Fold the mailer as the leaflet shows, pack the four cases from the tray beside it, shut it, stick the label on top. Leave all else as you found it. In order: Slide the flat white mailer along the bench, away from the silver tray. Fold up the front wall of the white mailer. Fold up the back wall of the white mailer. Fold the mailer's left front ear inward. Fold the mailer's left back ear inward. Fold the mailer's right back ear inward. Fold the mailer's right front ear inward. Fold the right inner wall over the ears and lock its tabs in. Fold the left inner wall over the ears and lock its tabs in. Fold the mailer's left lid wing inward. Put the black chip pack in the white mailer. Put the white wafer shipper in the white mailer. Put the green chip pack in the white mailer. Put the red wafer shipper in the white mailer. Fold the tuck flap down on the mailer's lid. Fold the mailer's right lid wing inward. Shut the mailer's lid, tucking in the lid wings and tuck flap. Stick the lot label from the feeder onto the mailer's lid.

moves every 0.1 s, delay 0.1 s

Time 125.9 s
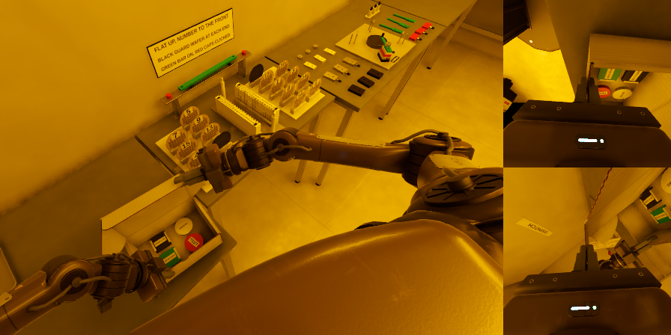C557 R452637324404518480524591467002e583594305 L442686281527594521441499581002e379585217

R502517498533500525500
R500518499533500524500
R499518501533500524500
R497517503533501524500
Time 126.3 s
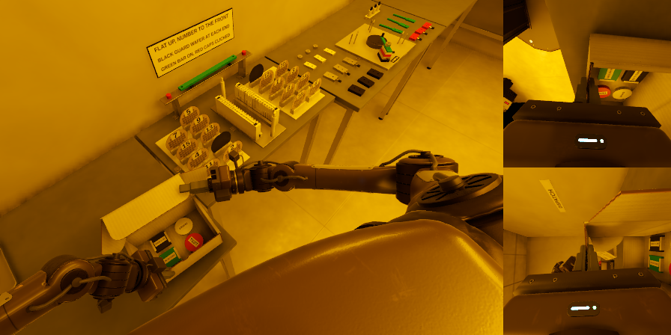C557 R453644323402489481486597518002e577603302 L442686281527594521441499581002e379585217

R496515505529501521500
R496512505523501516500
R498506502510501507528
R501499499494501494500
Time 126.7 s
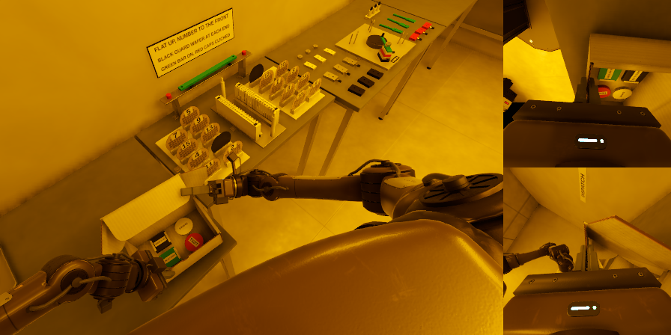C557 R452648325407473475464580548002e565608302 L442686281528594521441500581002e379585216

R503492496479501483500
R504487495469501476500
R503484496465500473500
R501482499464500473500
